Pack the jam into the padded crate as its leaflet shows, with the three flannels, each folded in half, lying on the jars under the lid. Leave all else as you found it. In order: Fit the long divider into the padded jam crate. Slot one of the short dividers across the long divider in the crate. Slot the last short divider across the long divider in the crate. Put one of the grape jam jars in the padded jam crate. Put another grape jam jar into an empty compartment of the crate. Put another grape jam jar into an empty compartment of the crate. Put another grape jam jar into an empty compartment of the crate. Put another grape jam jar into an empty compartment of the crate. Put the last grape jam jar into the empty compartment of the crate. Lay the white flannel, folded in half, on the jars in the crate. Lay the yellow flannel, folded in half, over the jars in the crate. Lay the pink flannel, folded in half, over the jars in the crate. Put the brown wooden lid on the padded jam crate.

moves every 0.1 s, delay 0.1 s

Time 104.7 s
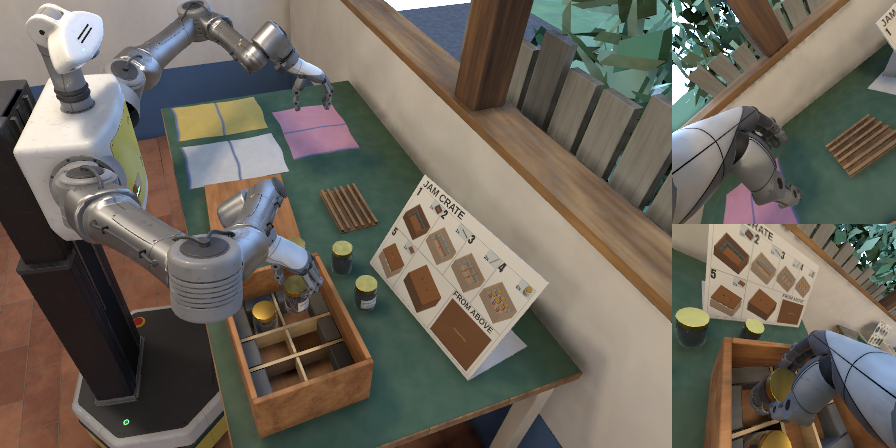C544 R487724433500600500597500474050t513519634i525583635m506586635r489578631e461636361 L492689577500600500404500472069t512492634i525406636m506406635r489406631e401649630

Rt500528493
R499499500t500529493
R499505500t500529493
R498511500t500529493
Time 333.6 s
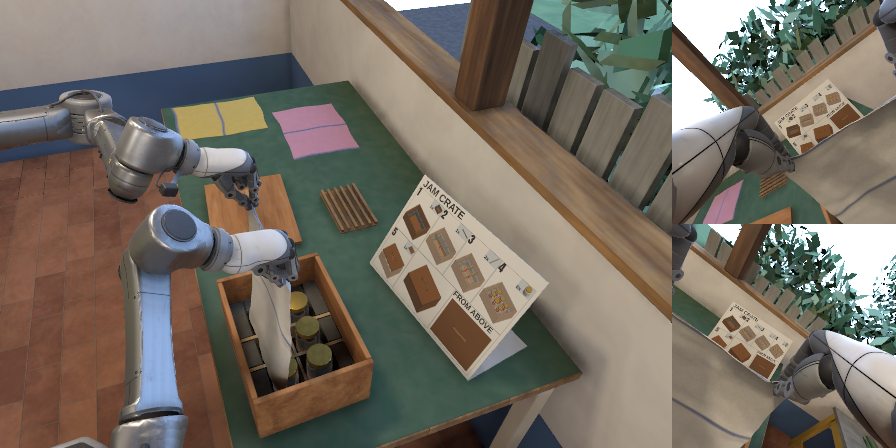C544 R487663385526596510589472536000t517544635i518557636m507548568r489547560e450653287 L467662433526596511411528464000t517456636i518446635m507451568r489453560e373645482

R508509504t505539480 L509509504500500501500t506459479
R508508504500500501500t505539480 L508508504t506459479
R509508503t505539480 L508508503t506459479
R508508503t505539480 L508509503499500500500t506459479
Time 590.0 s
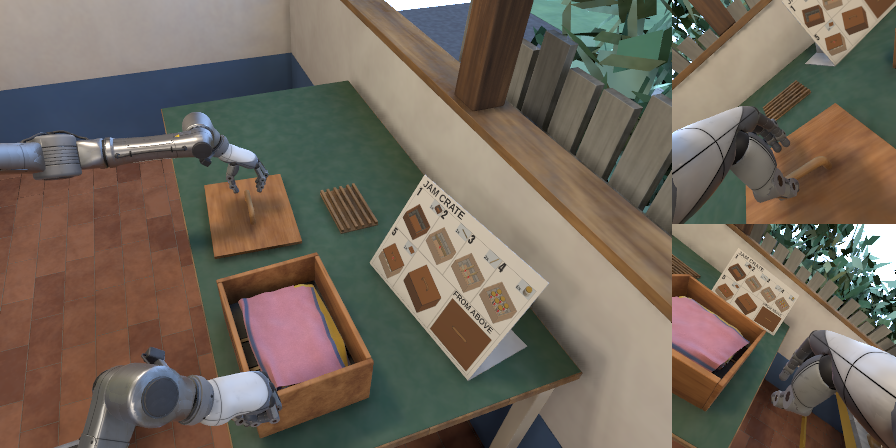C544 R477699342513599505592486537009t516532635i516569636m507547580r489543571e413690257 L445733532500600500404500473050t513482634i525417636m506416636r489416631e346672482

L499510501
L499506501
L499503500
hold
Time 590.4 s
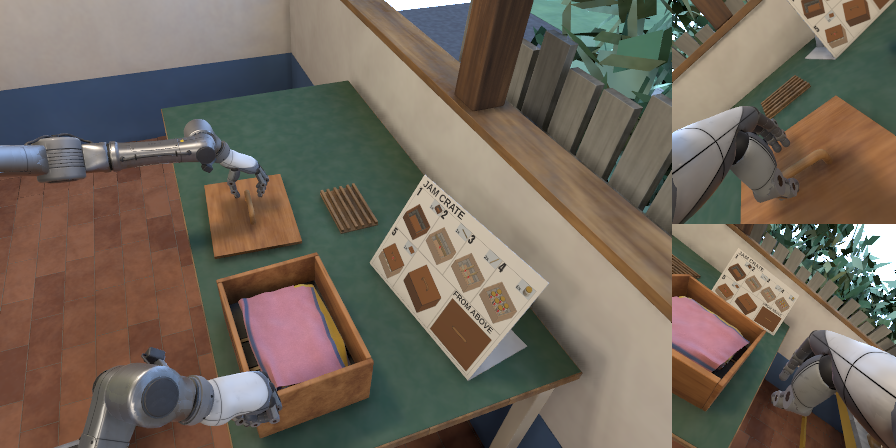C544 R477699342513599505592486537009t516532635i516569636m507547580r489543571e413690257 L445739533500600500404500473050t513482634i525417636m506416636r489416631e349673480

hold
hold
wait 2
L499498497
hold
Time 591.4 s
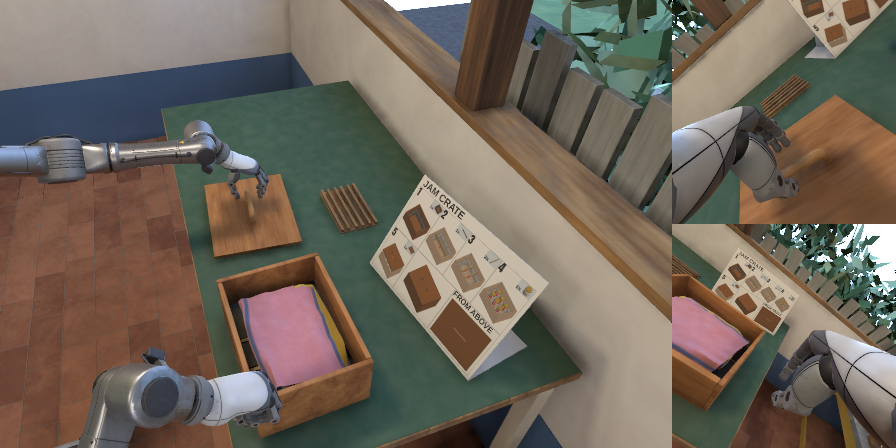C544 R477699342513599505592486537009t516532635i516569636m507547580r489543571e413690257 L445739533500600500404500473050t513482634i525417636m506416636r489416631e348673480

L499512499
L499512499
L499512499
L499511499
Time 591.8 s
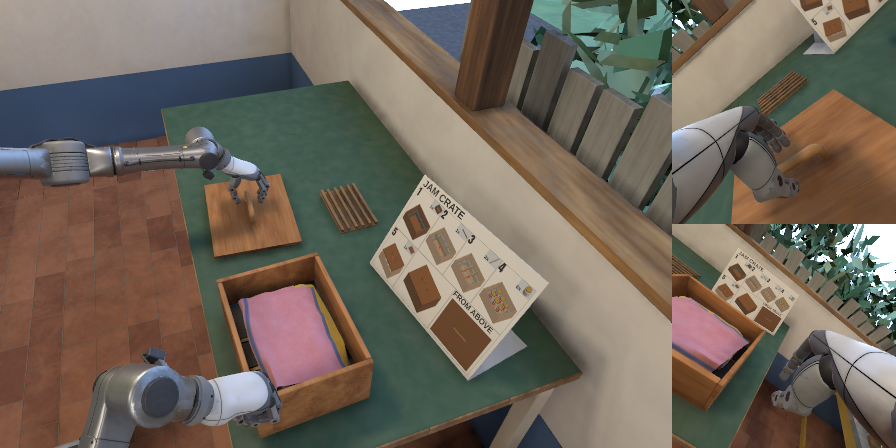C544 R477699342513599505592486537009t516532635i516569636m507547580r489543571e413690257 L445745533500600500404500473050t513482634i525417636m506416636r489416631e351674478

L499509498
L499506498
hold
hold
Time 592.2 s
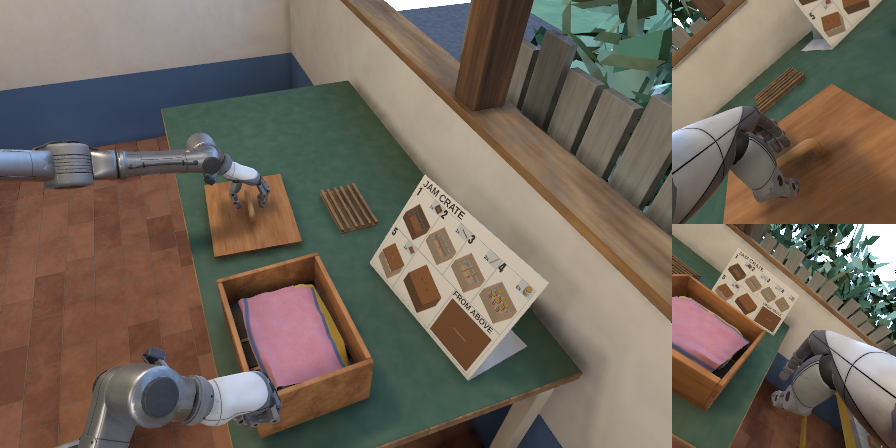C544 R477699342513599505592486537009t516532635i516569636m507547580r489543571e413690257 L445749533500600500404500473050t513482634i525417636m506416636r489416631e354674476

hold
L499499499t501496500i500504500m500504500r500503500
Lt501495500i500506500m500505500r500505500
Lt501495500i500506500m500506500r500505500
Lt501496500i500506500m500506500r500505500
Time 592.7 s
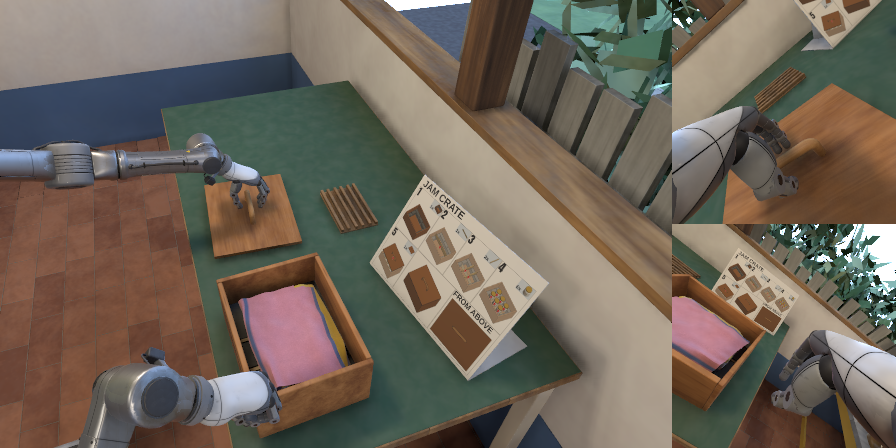C544 R477699342513599505592486537009t516532635i516569636m507547580r489543571e413690257 L446749533500600500404500473042t514479634i525421636m506420636r489419631e354674476

Lt501497500i500506500m500506500r500505500
Lt500497501i500506500m500506500r500505500
Lt501497501i500506500m500506500r500505500
Lt501496500i500506500m500506500r500505500
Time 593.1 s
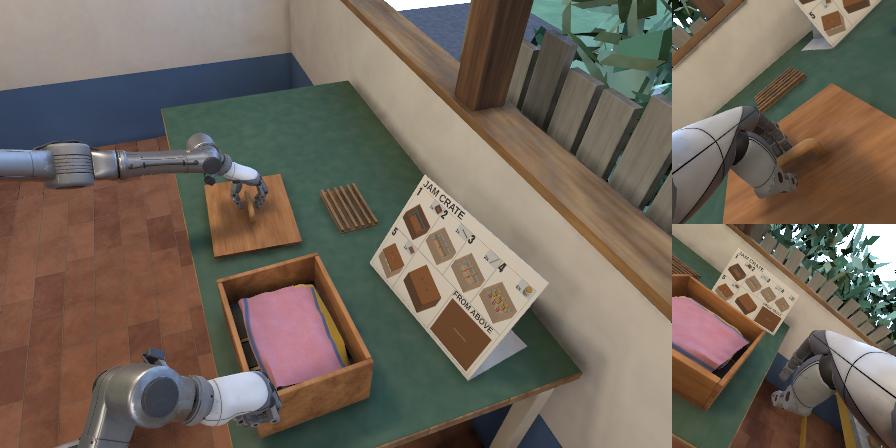C544 R477699342513599505592486537009t516532635i516569636m507547580r489543571e413690257 L445749533500600500404500473031t514475634i525428636m506427636r489425631e354674476

Lt501494500i500506500m500506500r500505500
Lt501494500i500506500m500506500r500505500
Lt501495500i500506500m500506500r500505500
Lt501494500i500506500m500506500r500505500
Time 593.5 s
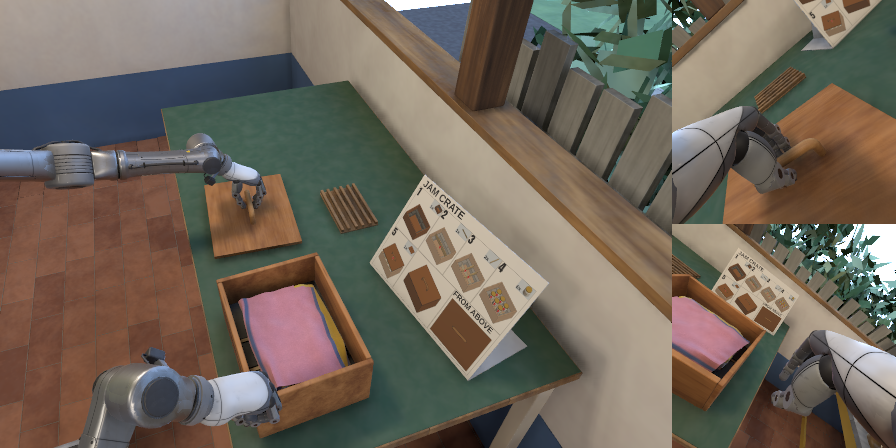C544 R477699342513599505592486537009t516532635i516569636m507547580r489543571e413690257 L445749533500600500404500473017t515469635i525436636m506435636r489431631e354674476

Lt501494500i500507500m500506500r500505500
Lt501495500i500507500m500506500r500505500
Lt501494499m500506499r500505500
Lt501493498i498507498m500502499r500506500
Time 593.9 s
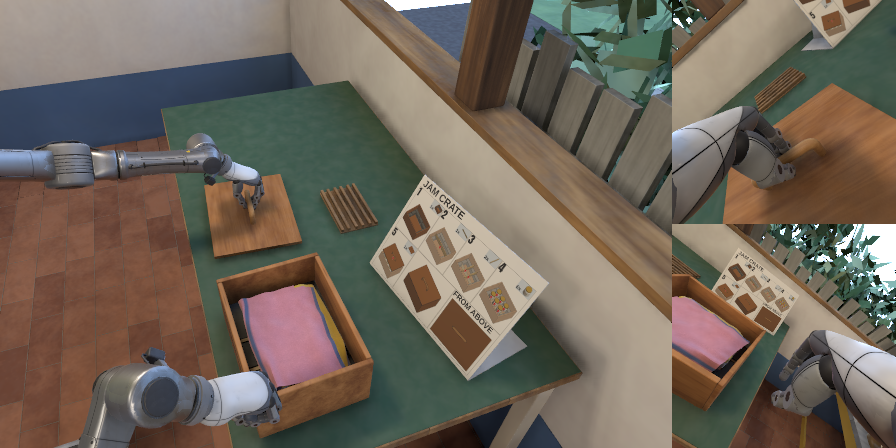C544 R477699342513599505592486537009t516532635i516569636m507547580r489543571e413690257 L446749533500600500404500473005t516463635i526441637m506442636r489438631e354674476

Lt502480493i496515494m500504497r500508500
Lt504468485i495521489m500507495r500506498
Lt504464483i495522489m500509495r500507497
Lt504466483r500507497
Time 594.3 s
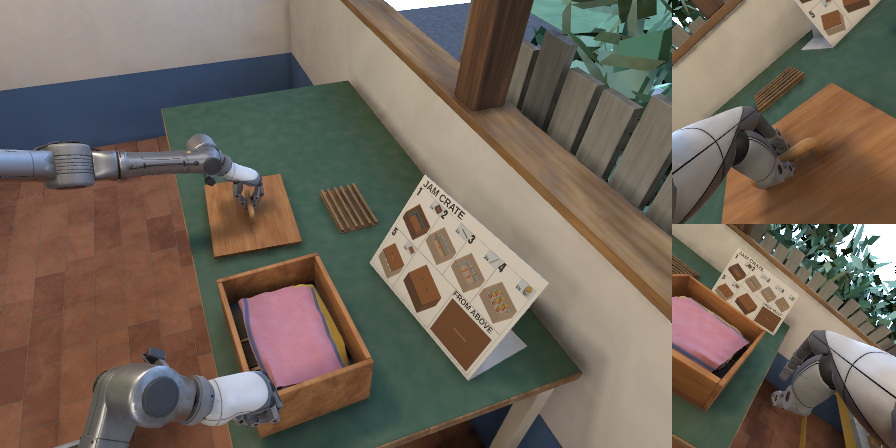C544 R477699342513599505592486537009t516532635i516569636m507547580r489543571e413690257 L445750533500600500404500473000t517458633i524445635m506446633r489443632e354674476

Lt503470486m499505498r500505498
Lt503471486
Lt502471486r500506497
Lt502471486
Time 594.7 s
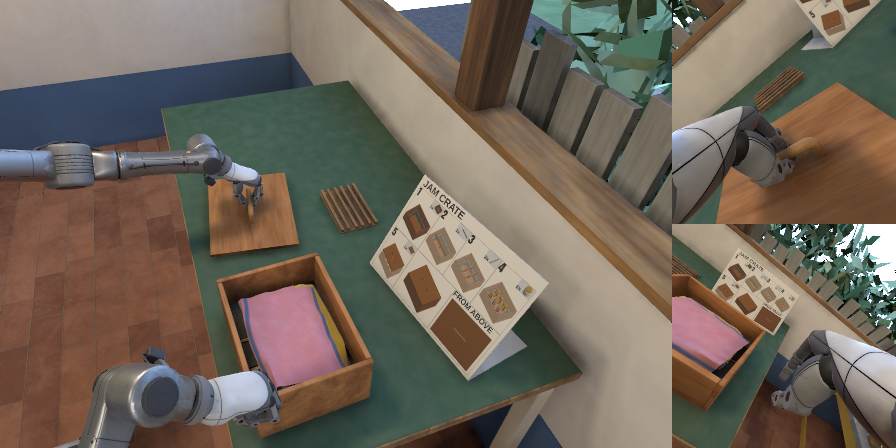C544 R477699342513599505592486537009t516532635i516569636m507547580r489543571e413690257 L445750533500600500404500473000t518456632i525446635m505449633r489444631e354674476

Lt502471486m500504497r500505498
Lt502471486
Lt502471486
Lt501471486
Lt501472486m500504498
Lt501472486r500505498
Lt501471486m500505497
Lt501472486
Lt500472486r500506497
Lt500472487
Lt500472487
Lt500472487
Lt500472487i495519491r501505498
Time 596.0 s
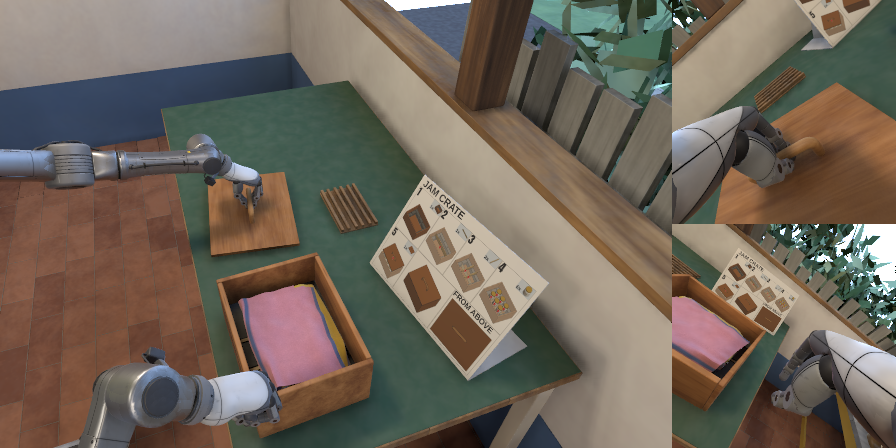C544 R477699342513599505592486537009t516532635i516569636m507547580r489543571e413690257 L445750533500600500404500473000t518456633i525446635m505449632r489446631e354674476

Lt499472486
Lt499472486
Lt499472486
Lt499472487
L498494498t499472487i495520490m500505497
Lt498473487
Lt498472487
Lt498472487i495519491
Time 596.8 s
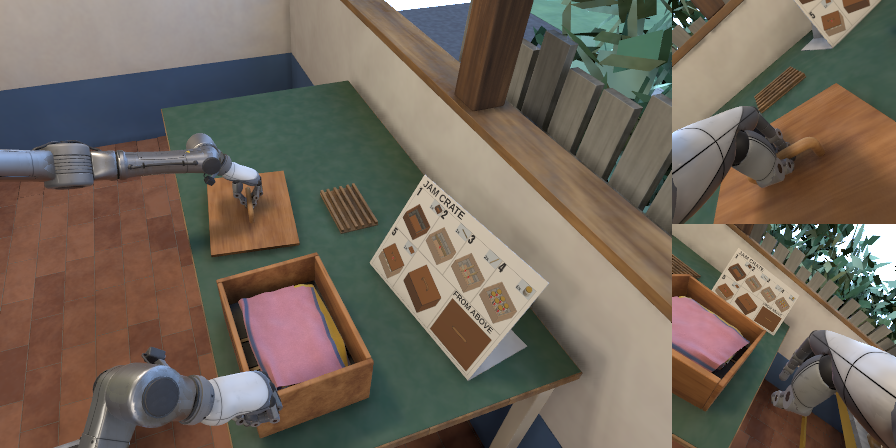C544 R477699342513599505592486537009t516532635i516569636m507547580r489543571e413690257 L445749533500600500404500473000t518456632i525446635m505450632r489446631e354674476

Lt498472487
L500495498t498472487
L499490498t497472487
L499484498t497473487i495520490
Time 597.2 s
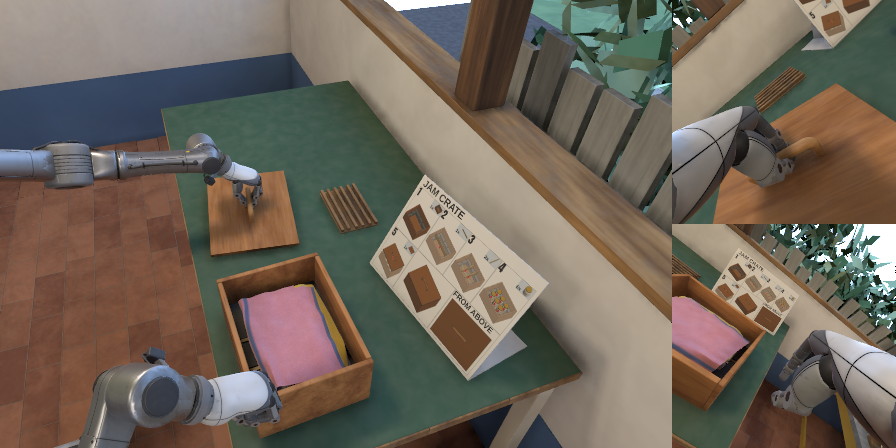C544 R477699342513599505592486537009t516532635i516569636m507547580r489543571e413690257 L445749533500600500404500473000t518456632i524445635m505450631r489447630e354674476

L498479499t497473487m501503499
L499478498t497473487
L499479498t497473487i494518491
L499480498500500501500t497472487i494518492
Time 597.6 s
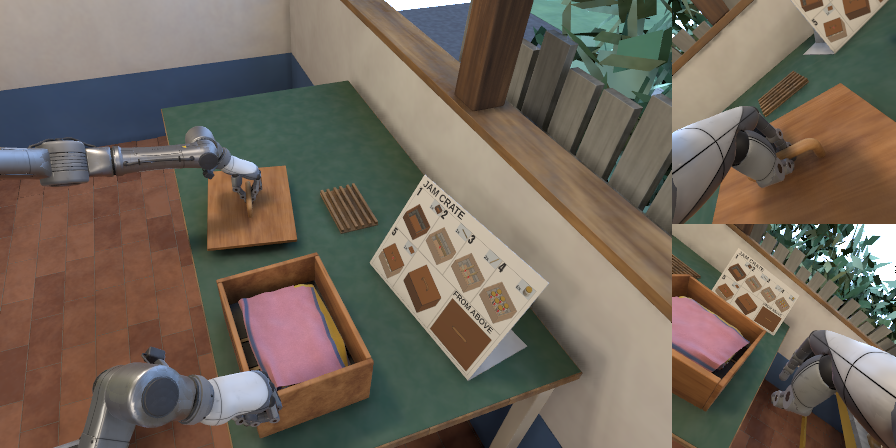C544 R477699342513599505592486537009t516532635i516569636m507547580r489543571e413690257 L445743533500600500404500473000t518456632i526447635m506450632r489446631e350674478

L499482498t497472487m499504498
L499484499t497472487
L499489499t497472487i494521490
Lt497472487
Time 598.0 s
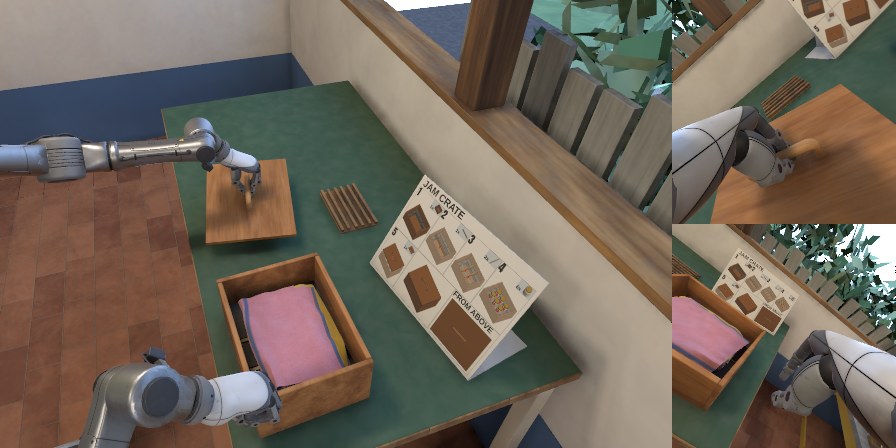C544 R477699342513599505592486537009t516532635i516569636m507547580r489543571e413690257 L445737533499600500404499473000t518456633i526445636m506450632r489447630e348673480

Lt496472487
Lt496472487
Lt496472487
Lt496472487
Lt496472487
